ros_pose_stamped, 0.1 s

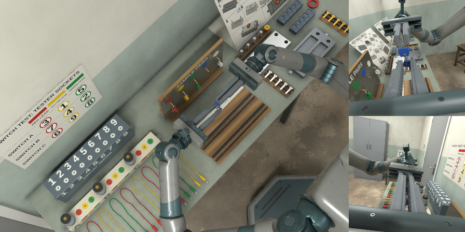R 568 50 355, 0 100 0, 100 0 0, 6. L 567 73 299, -1 -97 -23, -100 1 0, 16. Base. Camera 185 508 1813, 30 -19 -94, -71 -70 -8
right_pose: {position: {x: 0.5682, y: 0.0500, z: 0.3547}, orientation: {x: -0.499, y: -0.501, z: -0.501, w: 0.499}}
right_gripper: {position: 0.0059}
left_pose: {position: {x: 0.5665, y: 0.0726, z: 0.2988}, orientation: {x: 0.554, y: -0.555, z: 0.436, w: 0.441}}
left_gripper: {position: 0.0161}
base: {forward: 0.0000, left: 0.0000, turn_left: 0.000}

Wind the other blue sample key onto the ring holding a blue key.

right_pose: {position: {x: 0.5682, y: 0.0495, z: 0.3548}, orientation: {x: -0.499, y: -0.501, z: -0.501, w: 0.499}}
right_gripper: {position: 0.0000}
left_pose: {position: {x: 0.5668, y: 0.0770, z: 0.3037}, orientation: {x: 0.623, y: -0.623, z: 0.331, w: 0.337}}
base: {forward: -0.0001, left: 0.0000, turn_left: 0.001}
